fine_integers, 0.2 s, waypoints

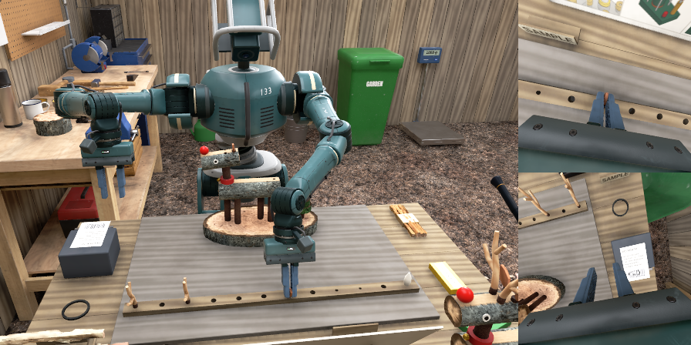R 464 -361 1065, 21 1 -98, -1 -100 -1, 30. L 672 43 898, 35 0 -94, -1 -100 0, 6. Base. Camera 1350 -120 1556, -88 12 -46, 13 99 1
46449,-36088,106460,-31171,147,-3312,3011,67171,4349,89776,30882,-114,5645,560,0,0,0

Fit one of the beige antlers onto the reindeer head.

46849,-35995,106506,-31171,148,-3311,3011,67172,4348,90285,30797,-78,5637,0,36,-24,-2
